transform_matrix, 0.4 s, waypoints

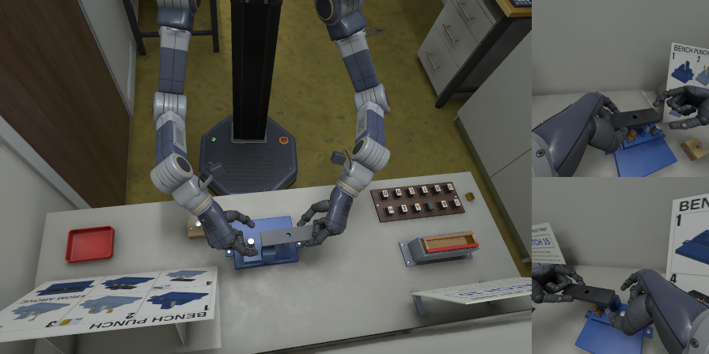R 659 -18 128, -8 73 -68, 99 11 0, 29, tips 16 22 123, 14 88 124, 7 43 68, -10 40 61, -21 40 55. L 642 104 128, 9 -73 -68, -99 -11 -1, 10, tips 15 -38 121, 13 -82 123, 6 -45 63, -10 -43 56, -22 -42 51. Base. Camera 911 -50 900, -47 8 -88, 3 100 7
right matrix: -0.077 0.993 -0.084 0.659 0.675 0.114 0.729 -0.018 0.734 -0.001 -0.680 0.128; gripper: 0.029; thumb: 0.016 0.022 0.123; index: 0.014 0.088 0.124; middle: 0.007 0.043 0.068; ring: -0.010 0.040 0.061; little: -0.021 0.040 0.055
left matrix: 0.072 -0.994 0.086 0.642 -0.679 -0.111 -0.726 0.104 0.731 -0.006 -0.683 0.128; gripper: 0.010; thumb: 0.015 -0.038 0.121; index: 0.013 -0.082 0.123; middle: 0.006 -0.045 0.063; ring: -0.010 -0.043 0.056; little: -0.022 -0.042 0.051
base: 0.000 0.000 0.000

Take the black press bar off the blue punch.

right matrix: -0.137 0.987 -0.086 0.656 0.769 0.160 0.619 -0.003 0.624 0.019 -0.781 0.125; gripper: 0.031; thumb: 0.015 0.016 0.124; index: 0.015 0.079 0.125; middle: 0.007 0.043 0.073; ring: -0.010 0.040 0.064; little: -0.021 0.040 0.058
left matrix: 0.026 -0.993 0.115 0.593 -0.682 -0.102 -0.724 0.186 0.731 -0.059 -0.680 0.112; gripper: 0.000; thumb: 0.021 -0.076 0.097; index: 0.028 -0.013 0.085; middle: 0.006 -0.045 0.062
